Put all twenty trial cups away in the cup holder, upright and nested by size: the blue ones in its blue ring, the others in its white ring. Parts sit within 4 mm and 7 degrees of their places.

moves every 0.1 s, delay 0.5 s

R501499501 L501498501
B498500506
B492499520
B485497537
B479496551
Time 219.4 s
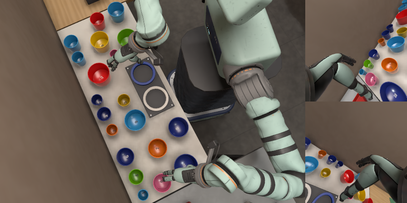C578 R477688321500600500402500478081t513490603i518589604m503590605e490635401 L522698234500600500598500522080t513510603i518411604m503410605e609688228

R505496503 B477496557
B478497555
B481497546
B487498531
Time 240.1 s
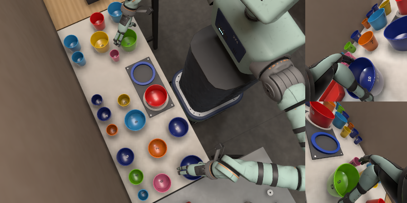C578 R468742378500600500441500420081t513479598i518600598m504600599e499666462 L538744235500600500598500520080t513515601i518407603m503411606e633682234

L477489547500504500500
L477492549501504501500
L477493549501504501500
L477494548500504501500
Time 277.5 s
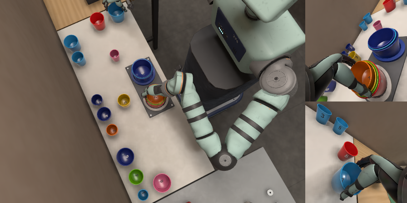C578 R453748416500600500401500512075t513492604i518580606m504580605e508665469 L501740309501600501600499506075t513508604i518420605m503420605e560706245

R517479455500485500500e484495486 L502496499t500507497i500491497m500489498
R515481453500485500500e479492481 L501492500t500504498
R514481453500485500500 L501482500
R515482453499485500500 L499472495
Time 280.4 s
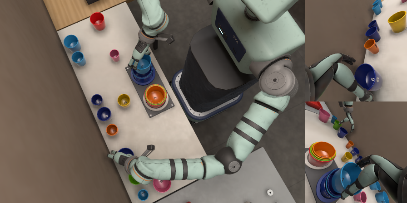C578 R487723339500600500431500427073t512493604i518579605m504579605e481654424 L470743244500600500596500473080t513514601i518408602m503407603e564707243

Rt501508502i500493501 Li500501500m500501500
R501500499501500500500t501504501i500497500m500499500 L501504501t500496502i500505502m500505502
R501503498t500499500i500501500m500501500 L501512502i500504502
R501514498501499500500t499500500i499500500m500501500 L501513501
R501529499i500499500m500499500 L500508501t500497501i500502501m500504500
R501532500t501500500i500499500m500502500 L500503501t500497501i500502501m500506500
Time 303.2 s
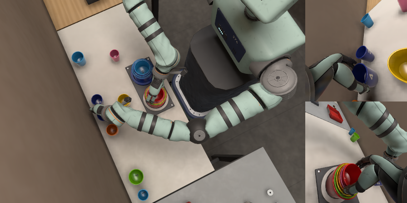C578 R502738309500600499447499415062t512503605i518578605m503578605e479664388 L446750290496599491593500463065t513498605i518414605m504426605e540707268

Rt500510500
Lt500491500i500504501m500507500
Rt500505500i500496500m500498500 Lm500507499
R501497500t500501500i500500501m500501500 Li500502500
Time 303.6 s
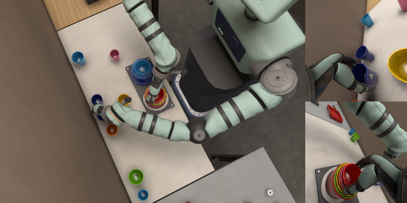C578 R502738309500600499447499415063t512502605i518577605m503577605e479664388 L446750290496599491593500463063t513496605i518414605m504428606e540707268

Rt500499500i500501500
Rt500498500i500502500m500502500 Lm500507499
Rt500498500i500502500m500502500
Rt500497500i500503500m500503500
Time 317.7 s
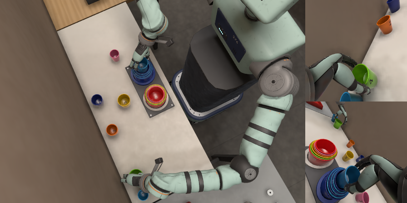C578 R487730339500600500431500427051t513506605i518571605m503570605e479659422 L482750225500600500600500504068t513501605i517421606m503419605e578707236

Lt500501500i500499500m500505500
Lt500499500i501500500m500500499
Rt500498500i500503500m500503500 L501496502t500494500i500502500m500500499
R500496501t500491500i500510500m500510500 L501487504t500489500i500506500m500501500
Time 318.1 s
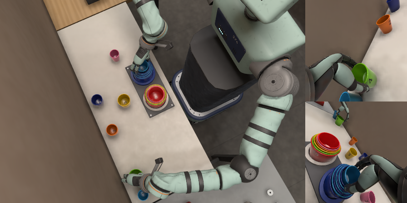C578 R487736339500600499431500427052t513506605i518571605m503570605e478662421 L482749225500600500600500504059t513497605i517426606m503425605e578707236

R500494501t500490500i500511500m500510500 L503477510t500488500i500507500m500504500
R501492501t500493500i500507500 L507474525
R500491501500501500500t500498500i500502500 L510477541500499500500i500508500m500505500
R498489502500507500500 L512479548
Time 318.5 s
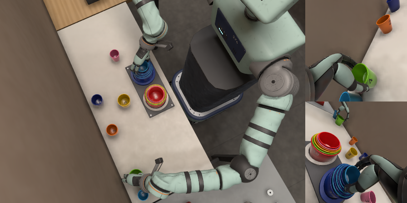C578 R487736339500600499431500427051t513506605i518571605m503570605e478662421 L482749225500600500600500504057t513497605i517426606m503428605e577707236

R496488503500514500500 L513480550t501489500
R492490505500517500500 L513481550
R488492506500517500500 L512481550
R485495507500517500500 L512481551
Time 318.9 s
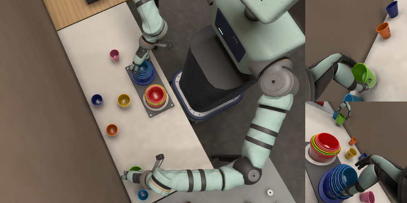C578 R487734339500600499431500427071t513497605i518581605m503580606e478661421 L483742230500600500600500504054t513494605i518427606m503427605e580704235

R482496508500517501500 L512481551501500499500e487495503
R481496509500517501500 L512480551
R482496509500517500500 L512480551
R482496509501517500500 L513481551
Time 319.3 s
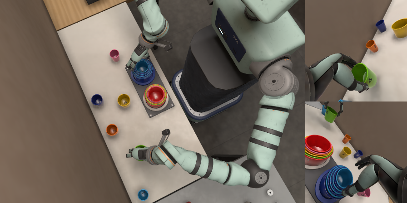C578 R484730340500600499418500443071t513497605i518581605m503580606e479658420 L489733254499600499600501505053t513494605i518428606m503428606e582699233

R481497508501517501500 L513483551
R482497508500517501500 L513490552500499500500
R482497509500517500500 L512497550
R483497508500517500500 L510501543
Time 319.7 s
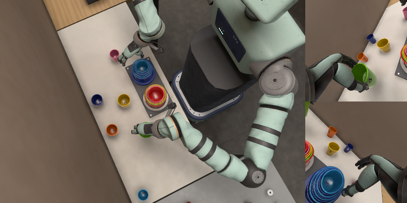C578 R476729343500600499407500464071t513497605i518581605m503580606e479657420 L493726273500600500600500505053t513494605i518428606m503428606e578696234

R485497507500517501500 L508501532
R487496506501517501500 L506500518
R489496505501517501500
R491497503500517501500
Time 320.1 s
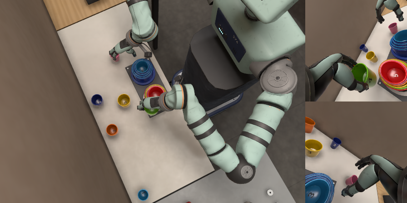C578 R467728347500600500400500492071t513497605i518581605m503580605e479656419 L499720298499600499600501506053t513494605i518428606m503428606e563690240

R494498503500516500500
R497498502500510500500
hold
hold
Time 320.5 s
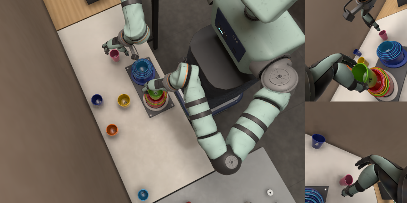C578 R461727350500600500401500515071t513497605i518581605m503580605e479656416 L502721309500600499600500507053t513494605i518428606m503428606e557688244

L501505501501500500500t500492500i499505500m500503500
L500512501t500497500i500502500m500501500
L500518501t500501500i500499500m500499500
L501523501e503524502
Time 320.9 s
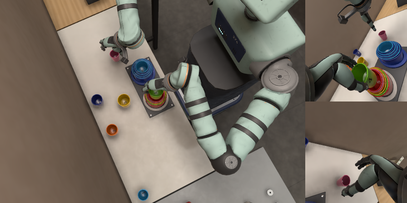C578 R457727351500600500407500537071t513497605i518581605m503580605e479656413 L502721309500600500600500506053t513494605i518428606m503428606e557688244

L501524501t500499500
L501521500t499500500
L502515500t500496500i500503500m500502499
L502508501t500491500i499506500m500504499
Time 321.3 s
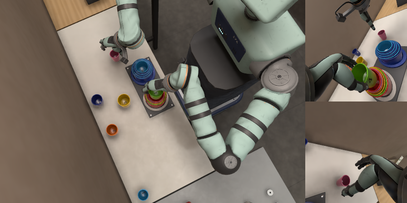C578 R457727351500600500407500537071t513497605i518581605m503580605e479656413 L502724309500600501600500506054t513494605i518428606m503428606e557691244

L501503501t501489500i499507500
Lm500504500
Lt500493500i500504500m501503500
Lt500495500i500503500
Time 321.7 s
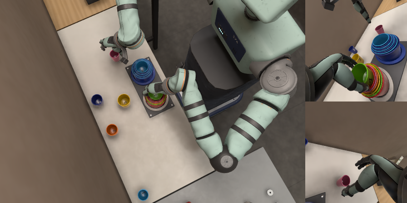C578 R457727351500600500407500537071t513497605i518581605m503580606e479656413 L502735309500600501600500506057t513496605i518426606m503427606e559701244

Lt500497500i500502500m500502500
Lt500498500i500501500
Lt500498500m500501500
L501499500t500498500i500501500
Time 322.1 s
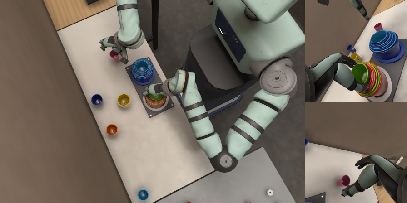C578 R457727351500600500407500537071t513497605i518581605m503580605e479656413 L502737310500600501600500506054t513494605i518428606m503428605e559702244

Lt500498500
L501498500
hold
hold
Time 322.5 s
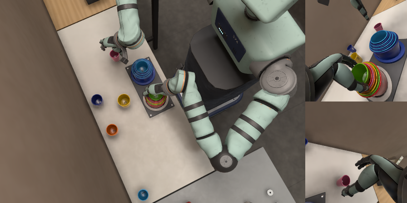C578 R457727351500600500407500537071t513497605i518581605m503580605e479656413 L502737310500600501600500506055t513495605i518427606m503428605e559702244

L501496500t500499500
L501492500t500499500i500501500m500501500
L501483501t500501500i500499500m500499500
L498475501t500502500i500498500m500498500
L486472499t500503500i500497500m500497500
L471473496t500503500i500496500m500496500
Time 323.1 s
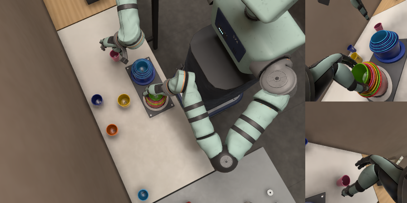C578 R457727351500600500407500537071t513497605i518581605m503580605e479656413 L502737309500600501600500506056t513496605i518427606m503428605e560702244

L459481495500501500500t500508500i500491500m500490500
L453491494t500506500m500491500
L453504494t500504500
L456516494
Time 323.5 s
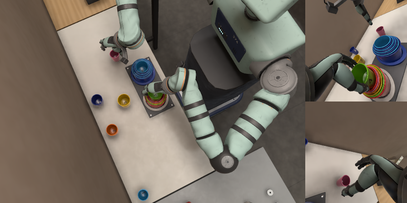C578 R457727351500600500407500537071t513497605i518581605m503580606e479656413 L499728309500600501600500506060t513498605i518425606m503426605e557695245

L467531496
L479541497499501501500
L488539498
L492530499
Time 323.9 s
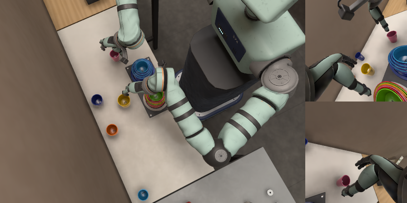C578 R457727351500600500407500537071t513497605i518581605m503580605e479656413 L479724307501600501600499505076t513505605i518416606m503417605e549694251

L496517499
hold
hold
hold
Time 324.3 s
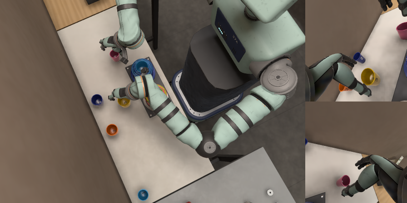C578 R457727351500600500407500537071t513497605i518581605m503580605e479656413 L468738305502600500600498505076t513505605i518416606m503416605e547701256

L502506501500500501500t500496500i500504500m500505500
L502513501
L502512501t500496500i500504500m500505500
L501508500t500497500i500504500m500505500
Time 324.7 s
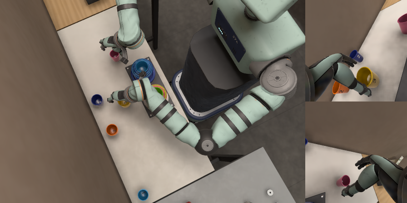C578 R457727351500600500407500537071t513497605i518581605m503580606e479656413 L466744305501600500600499505076t513505605i518416606m503416605e547706258

L501503500t500497500i500504500m500505500
Lt500497500i500504500m500505500
Lt500497500i500504500m500505500
Lt500497500i500504500m500505500
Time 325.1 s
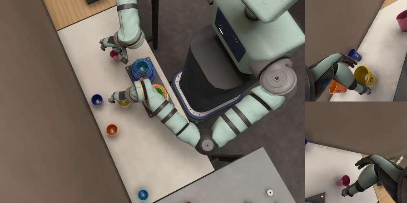C578 R457727351500600500407500537071t513497605i518581605m503580605e479656413 L467749305500600500600500505068t513501605i518421606m503421605e548709258

Lt500497500i500504500m500505500
Li500504500m500505500
Lt500497500i500504500m500505500
Rt500502500i500498500m501499500 Li500504500m500505500
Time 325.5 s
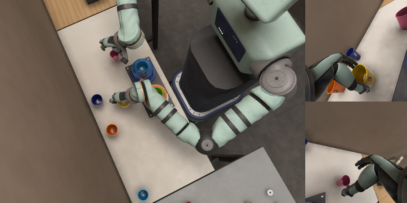C578 R457727351500600500407500537071t513497605i518581605m503580605e479656413 L467750305500600500600500505059t513498605i518425606m503427605e548710258

Rt500503501 Lt500502500i500504500m500500499
Rt500501500 Li500505500m500499500
Rt500502500i500499500m500499500 Li500505500
Rt500506501i500496501m500498500 Lt500497500i500501500m500502500
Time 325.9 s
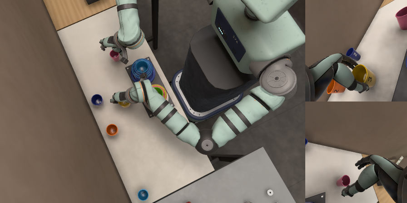C578 R457727351500600500407500537071t513498605i518581605m503580605e479656413 L467750305500600500600500505051t513495605i518431606m503432606e548710258

Rt500499500i500499500m499500500 Lt500491500i500502499m500504499
Rt500500499i500499500m500499500 Lt501486500i500505499m500505499
Rt500503500i500497500m500498500 Lt501489500
Rt500509500i500494500m500497499 L501496500t500489499i499507499m500504499
Rt500498500i500502500m500501500 L502488500i499508499m500505499
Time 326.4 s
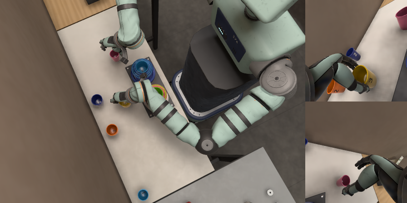C578 R457727351500600500407500537066t513500605i518579605m504579605e479656413 L467750305500600500600500505052t513498605i518435606m503432605e548710258

Rt500495499 L505478501
L513468502
L522463502
L528460503
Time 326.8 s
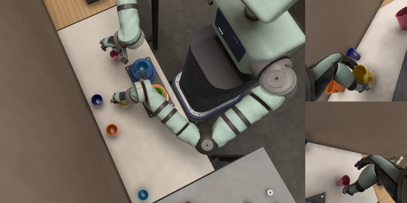C578 R457727351500600500407500537059t513504605i518575606m503577605e479656413 L466749305500600500600500505048t513494605i518434605m503434605e548710258

R501499499 L530460504
R497502492498500501500 L532462504500499499500
R492506482497500502500 L534466504
R488510472496500502500 L539478505
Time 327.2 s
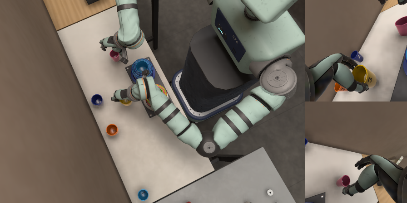C578 R457727351500600500407500537066t513500604i518578606m503579605e479656413 L472737306499600500600501505047t513495604i517435605m503435605e549703255

R485512464496500502500 L543492505
R483513459495500502500 L538499504500499499500
R483514458495500502500 L529501503e509499492
R483515459495499502500 L517501502
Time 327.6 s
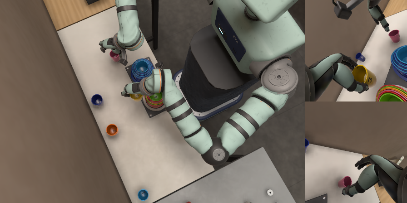C578 R456728349499600498407500537067t513500604i518579606m503579605e479656412 L483723307499600500600501505047t513495604i517435605m503435605e551696250

R482515459495499503500
R482514460495500503500
R484513461495500503500
R487511467495500503500 L501498501
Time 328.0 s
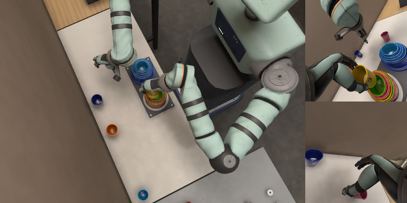C578 R448735330497600492407500537067t513500604i518579606m503579605e477665395 L501720309499600500600501506047t513495604i517435605m503435605e557689244

R491508476495499503500
R495503488496499502500
hold
hold
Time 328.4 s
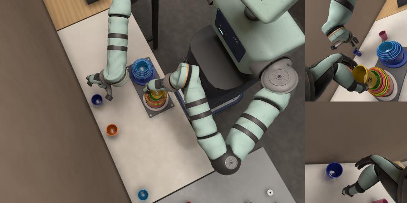C578 R440741314495599487407500537067t513500604i518579606m503579605e479673384 L502721309500600500600500506047t513495604i517435605m503435605e557689244

hold
hold
hold
R501507500t500506500i500497500m500495500 L499500502t501494500i500503500m500502500
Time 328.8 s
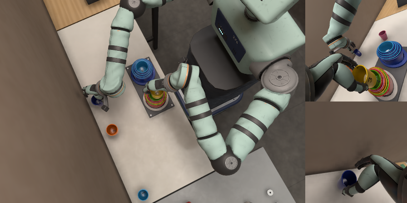C578 R437745305493598482407500537067t513500604i518579606m503579605e483680374 L502721309500600500600500506047t513495604i517435605m503435605e557689244

R501514500 L497504503t501500500i500501500m500501500
R501512501t500506500i500497500m500495500 L498517503t500501500i500499500m500499500
R501508501t500506500i500497500m500495500 L500528502t499501500i500499500m500498500
R501503501t500505500i500497500m500495500 L501528501i500499500
Rt500505500i500497500m500495500 L501522500
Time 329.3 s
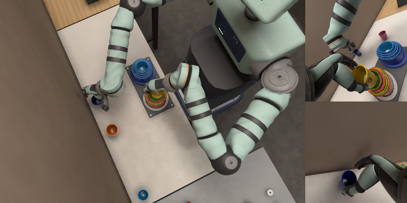C578 R437745305493598482407500536067t513500604i518579606m503579605e482680375 L502721309500600500600500506047t513495604i517435605m503435605e557689244

Rt500505500i500497500m500495500 L501514501
Rt500505500i500497500m500495500 L501508501
Ri500497500m500495500 L501503501
Rt500499500i500496500m500500499 L501500501
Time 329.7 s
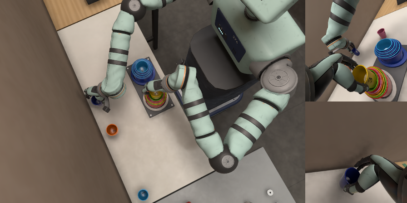C578 R437750305493598482407500536054t513507604i518574606m503572606e483684373 L501730309500600500600500506051t513497604i518433605m503433605e558697245

Ri500496500
Ri500496500
Ri500495500
Rt500502500i500499499 L501498501t500503500i500497500m500497500
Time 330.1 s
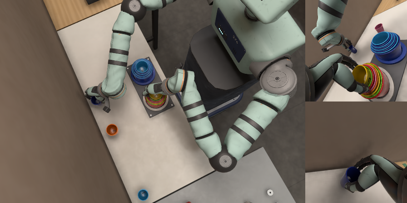C578 R437750305493598482407500536045t513511604i517571606m503568606e483684373 L501736309500600500600500506052t512497604i518433605m503433605e559701245

Rt500507499i500497499m500499500 L501496501t500507500i500488500m500489500
R501497501t500511499i500495499m500497500 L501493501t500511500i500484500m500484500
R502491502t501512499i500493500 L500488499t500507500m501487500
R503484503500499500500 L499484496499501500500t501502500
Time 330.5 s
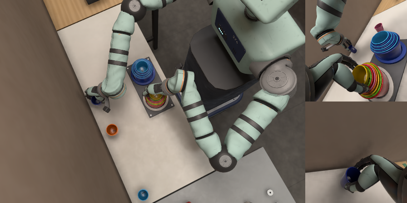C578 R437750305493598482407500536045t513510604i517567606m503568605e483684373 L501736309500600500600500506052t512497604i518433605m503433605e559701245

R508479507500493500500t501511499i500491499m500495499 L495485487499506500500
R516477511500486500500 L491488477500512500500
R522477515500483500500 L489491470501514500500t500499500
R526479519500483500500 L488493467500514500500e522507489
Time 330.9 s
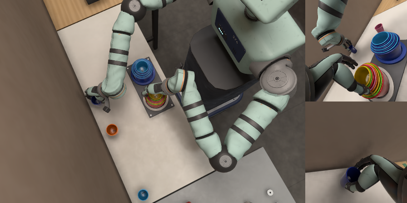C578 R437750305493598482407500536043t513512604i518567605m503567605e483683374 L501734309500600500600500506073t512506604i518420606m503420605e558699244

R527479520500483499500 L488494468500514501500
R527480520500483499500 L488495470500514501500
R528480520500482499500 L490495476500514500500
R528480520501482499500e498490534 L493496483500513500500
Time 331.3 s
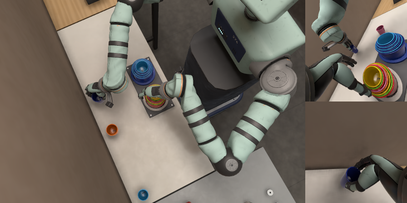C578 R441741308495598481403499523041t513512604i518566605m503566605e479674384 L498729302500600500600500494077t513506604i518416605m504416605e565697240

R527479519501483499500 L497497491500508501500
R527480519500483499500
R528480520500483499500
R528480520500483499500 L501499501499500500500
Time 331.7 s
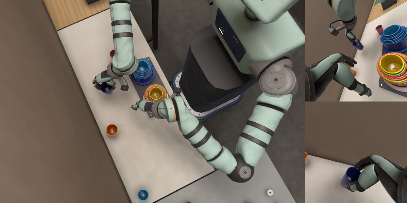C578 R452734315499598479400499500041t513512604i518566605m503566605e477668396 L493727289500600500597500476076t513505604i518416605m504416605e571699237

R529484520500482499500
R529489520501482499500
R529494520501483499500
R528499519500482499500
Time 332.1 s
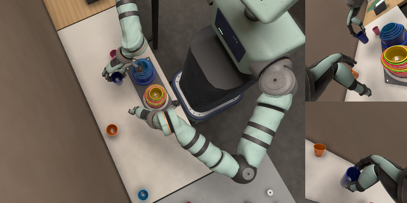C578 R465725325505598480404499471041t513512604i518566605m503566605e477661414 L491727284500600501593501463076t513505604i518416605m504416605e573699236

R523501515500482499500
R517501511500484500500
R509500507500490500500
hold
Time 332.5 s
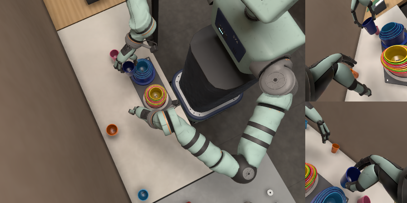C578 R476719332509598482413499450041t513512604i518566605m503566605e479659424 L491727284500600500593500463076t513505604i518416605m504416605e573699236

R501499500
hold
hold
L501498501
